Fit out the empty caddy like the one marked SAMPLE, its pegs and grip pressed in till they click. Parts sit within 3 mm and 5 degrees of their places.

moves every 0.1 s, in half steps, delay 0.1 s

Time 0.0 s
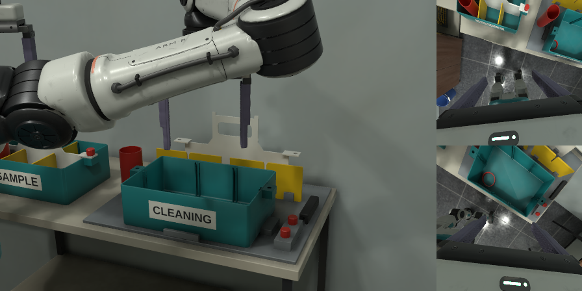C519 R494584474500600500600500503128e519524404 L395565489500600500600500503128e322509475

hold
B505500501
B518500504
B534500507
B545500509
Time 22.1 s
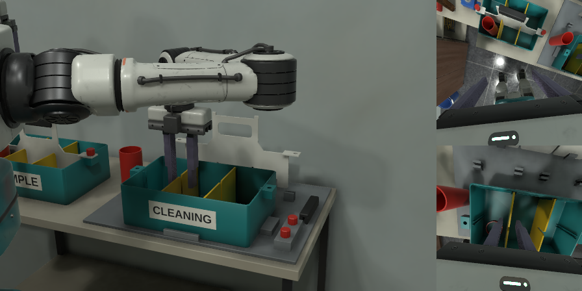C519 R480619514500600501592500462036e519548449 L378565513500600500600500507128e306510497

R542454562509500495500
R546448569512500495540
R548446572512500495540
R548444572512500495540
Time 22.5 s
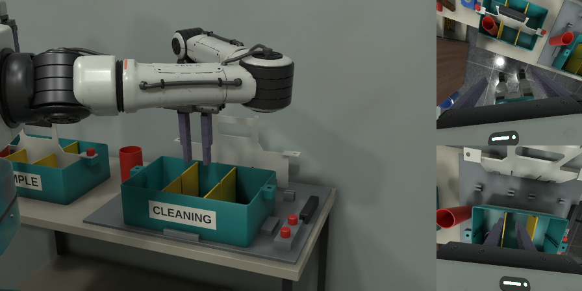C519 R489609527503600508593500462036e519549454 L378565513500600500600500507128e306510497

R548446572512500495540e489502542
R550446571510500493540e488498540
R550446571510500493540
R549452569512500495540
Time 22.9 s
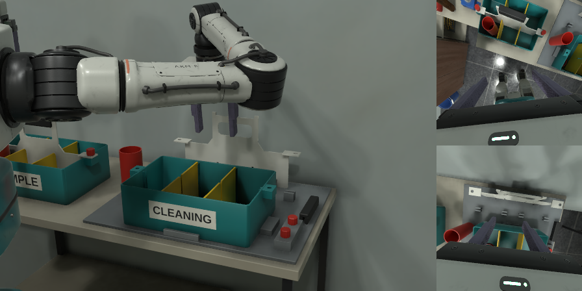C519 R500597543506599516593500462076e516550463 L378565513500600500600500507128e306510497

R543462563512502495540
R537476553509502495540
R524494535507500496524
R513508518
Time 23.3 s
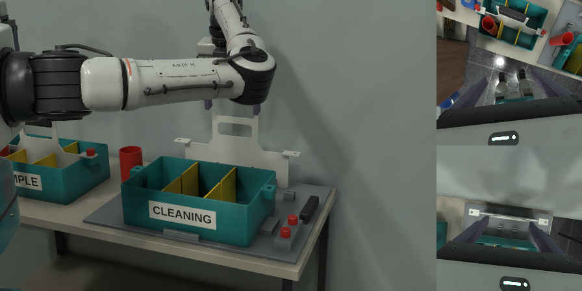C519 R509589557509597522592500462116e512550472 L378565513500600500600500507128e306510497

hold
hold
hold
hold
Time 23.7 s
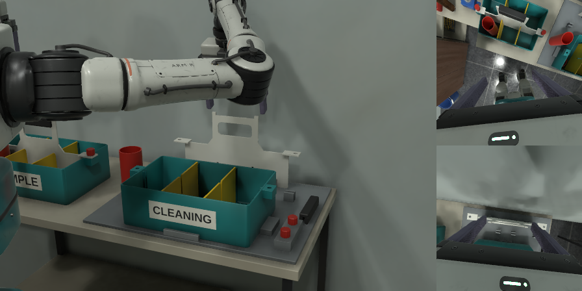C519 R511589559510597524592500462128e512551473 L378565513500600500600500507128e306510497

hold
R500508500
R500518500
R499530501
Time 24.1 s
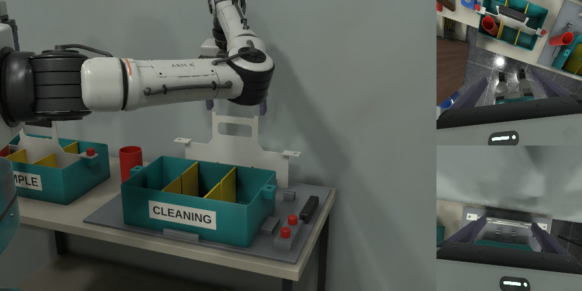C519 R511591559510597524592500462128e512551472 L378565513500600500600500507128e306510497

R499538501
R499542499
R499540499
R499532499
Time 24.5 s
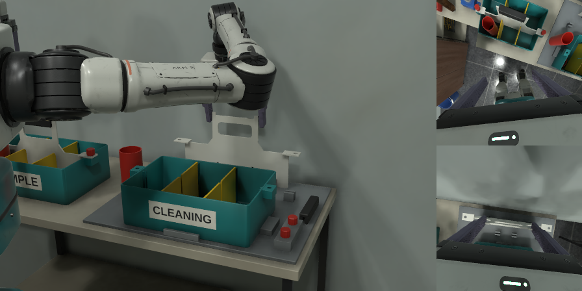C519 R510599559510597524592500462128e513553471 L378565513500600500600500507128e306510497

R500522500
R500510500
hold
hold
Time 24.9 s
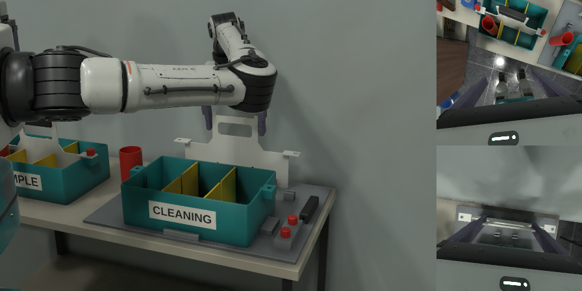C519 R510603559510597524592500462128e513554470 L378565513500600500600500507128e306510497

R500500500500500500460
R500500500500500500460
R500500500500500500460
R500500500500500500460
R500500500500500500490
R500500500500500500490
R500500500500500500490
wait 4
R500488500
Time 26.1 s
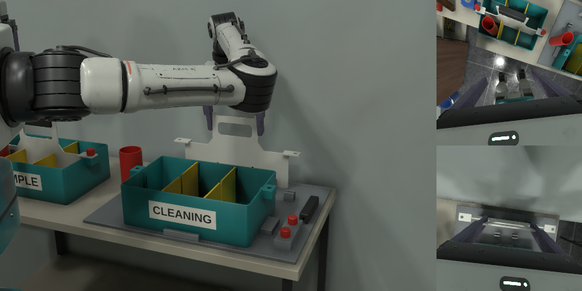C519 R510603559510597524592500462120e513554470 L378565513500600500600500507128e306510497

R500472500
R497444497
R493422490
R489414472
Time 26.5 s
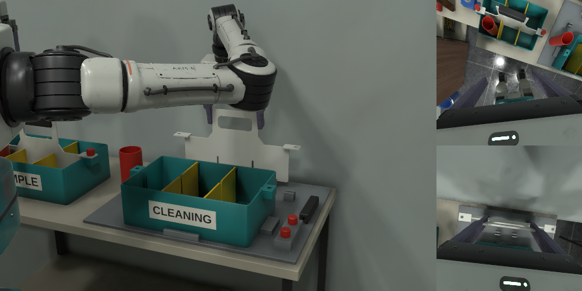C519 R510597558510597524592500462120e513553471 L378565514500600500600500507128e306510497

R481418452
R473436430
R465458416
R463478407
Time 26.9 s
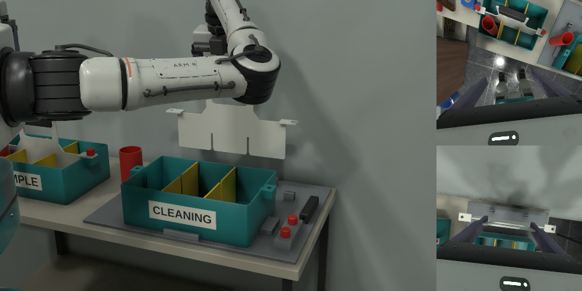C519 R506580549510596524592500462120e515549467 L378565514500600500600500507128e306510497

R462494403
R459500400
R459502400
R461502409e508484428
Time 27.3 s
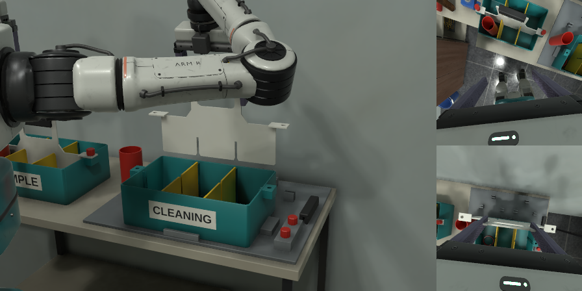C519 R498577528511596525592500462120e519545450 L378565513500600500600500507128e306510497

R466502420
R476502443
R485502465
R491502484
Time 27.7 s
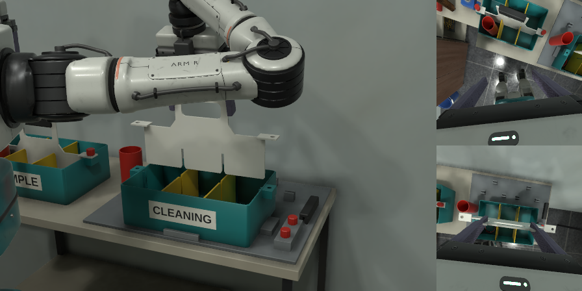C519 R491577511510596525592500462120e520542435 L378565513500600500600500507128e306510497

hold
R500500500
hold
hold
hold
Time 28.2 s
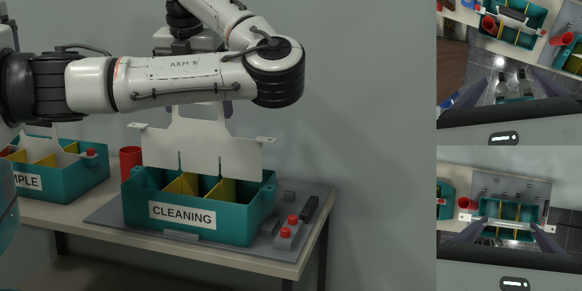C519 R490577509510597524592500462120e520541434 L378565513500600500600500507128e306510497

hold
R500508500
R500516500
R500522500
R500526500
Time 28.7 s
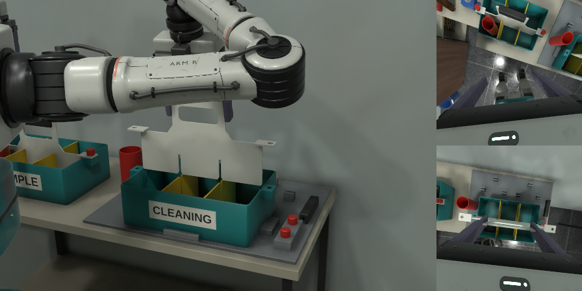C519 R490580509510597524592500462120e520541433 L378565513500600500600500507128e306510497

R500532500
R500536500
R499544499
R500552500
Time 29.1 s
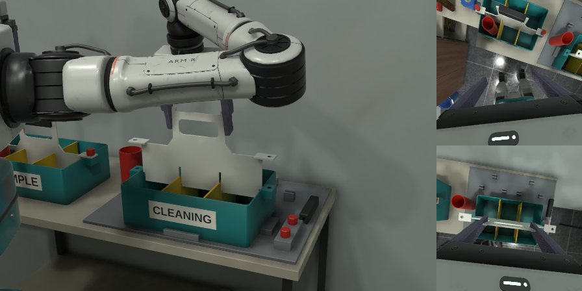C519 R490588509510597524592500462120e520540430 L378565513500600500600500507128e306510497

R500554500
R500552500
R499542499
R500528497
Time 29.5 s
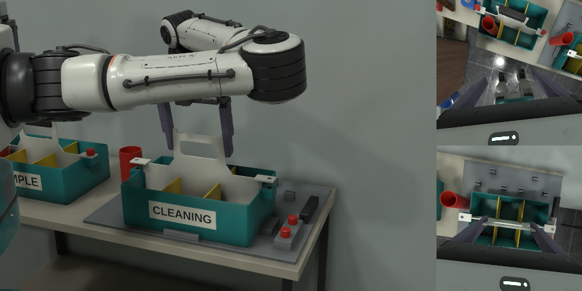C519 R490599509510597524592500462120e519538427 L378565513500600500600500507128e306510497

R501514499
R500504500
hold
hold
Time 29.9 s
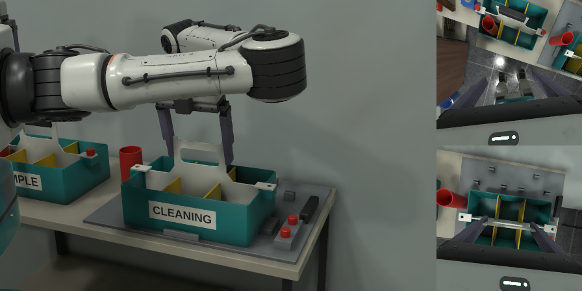C519 R490602509510597524592500462120e519538426 L378565513500600500600500507128e306510497

hold
R500500500500500500510
hold
hold
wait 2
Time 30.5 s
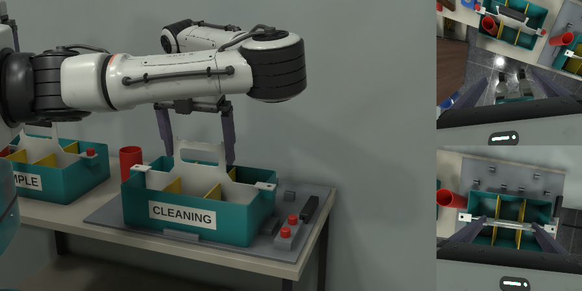C519 R490602509510597524592500462128e519538426 L378565513500600500600500507128e306510497

hold
R500486500
R500470500e501510504
R500446500
R506428500500500500460
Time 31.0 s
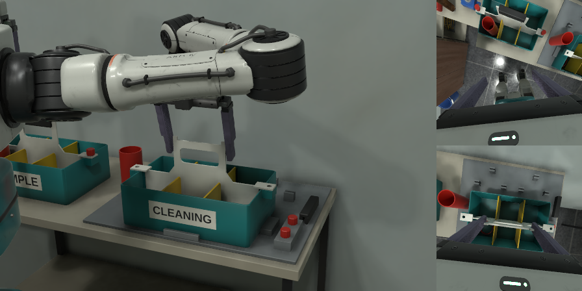C519 R490599509510597524592500462128e519539427 L378565513500600500600500507128e306510497

R518430500496500501460
R537446499494500503460
R562480498491500502500
R583510493490500504460
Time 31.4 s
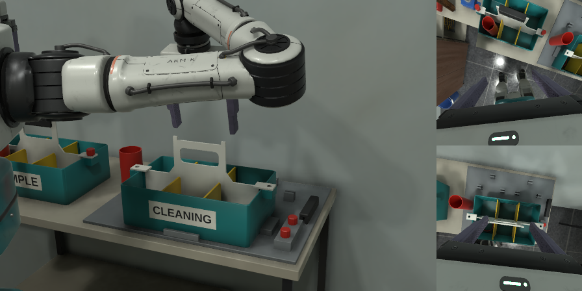C519 R494585509509597522592500462107e519540429 L378565513500600500600500507128e306510497

R593528484487500504460
R593538476487500504460
R593542466487500504460e496500477
R589542455487500504500e494496476
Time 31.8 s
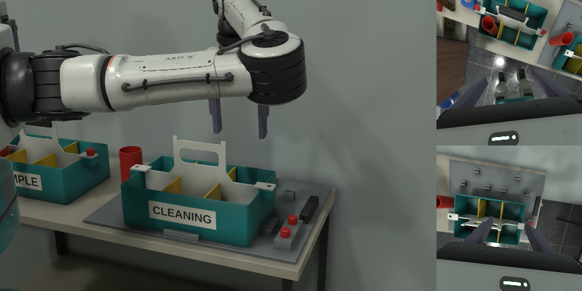C519 R513590506505599513593500462088e519538424 L378565513500600500600500507128e306510497

R582544448487500504465e493490474
R574552445487500504500e494494478
R557568452491500502500
R539582463493500501500
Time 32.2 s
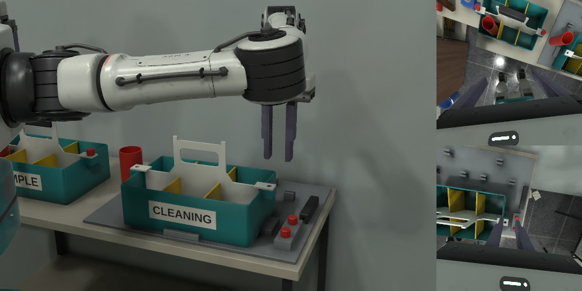C519 R532600495501600503593501462032e517537419 L378565513500600500600500507128e306510497

R521588479
R507584493
R500562500
R499536501
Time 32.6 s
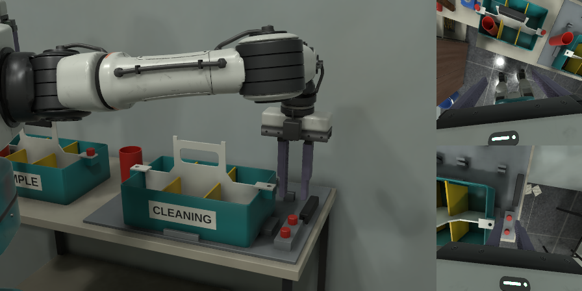C519 R537619489500600500593500462032e517537419 L378565513500600500600500507128e306510497

R500516500
hold
hold
hold
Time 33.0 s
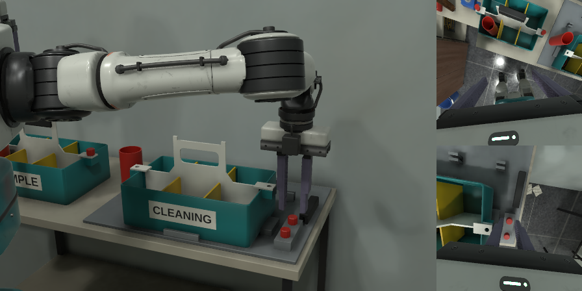C519 R537624489500600500593500462032e518537420 L378565513500600500600500507128e306510497

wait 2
R500506500
R500514500
R499524499
R499528499
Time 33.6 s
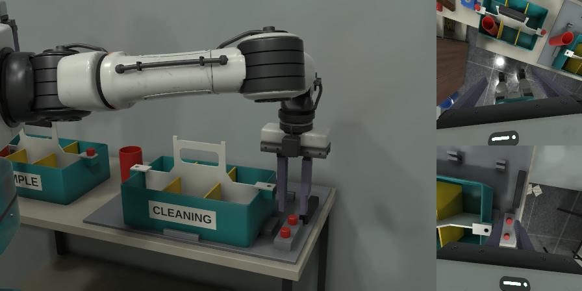C519 R537625489500600500593500462032e518537420 L378565513500600500600500507128e306510497

R499526499
R500518500
hold
hold
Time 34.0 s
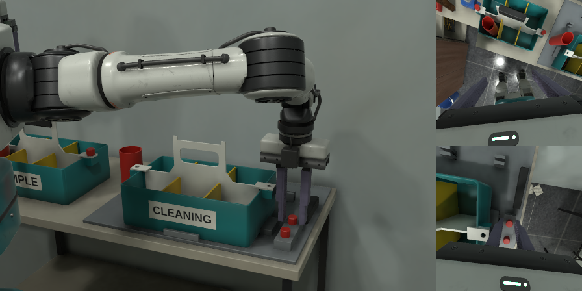C519 R537630489500600500593500462032e518537421 L378565513500600500600500507128e306510497

R500500500500500500468
hold
hold
hold
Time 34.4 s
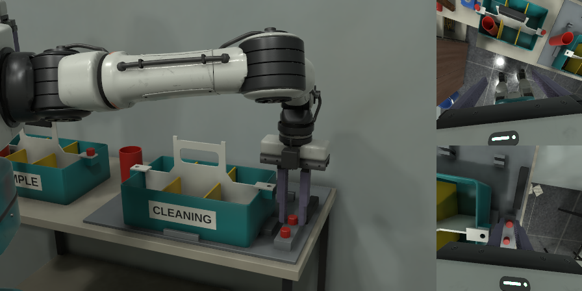C519 R537631489500600500593500462020e518537421 L378565513500600500600500507128e306510497

hold
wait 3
R500488500
R499472499
R499446499e497504484
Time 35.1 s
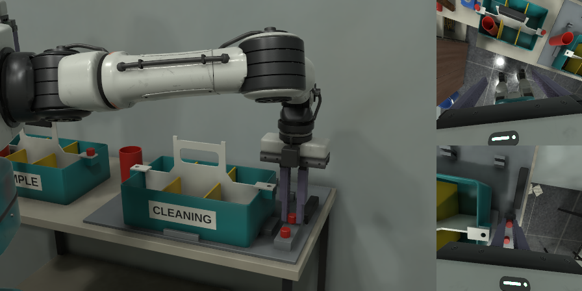C519 R537629489500600500593500462019e518537421 L378565513500600500600500507128e306510497

R497424500e495500483
R490412504e495494486
R480410507e497494494
R464430514e500498500
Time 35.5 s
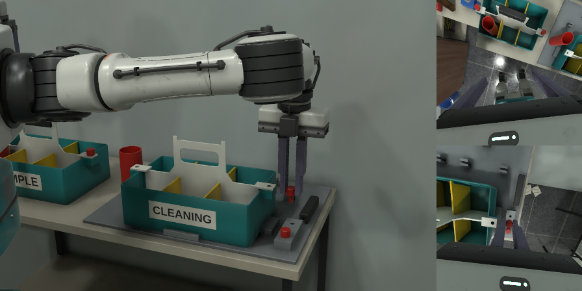C519 R535612490500600500593500462019e517537417 L378565513500600500600500507128e306510497

R452458516e503504506
R457484515e503504506
R470498511
R483504505
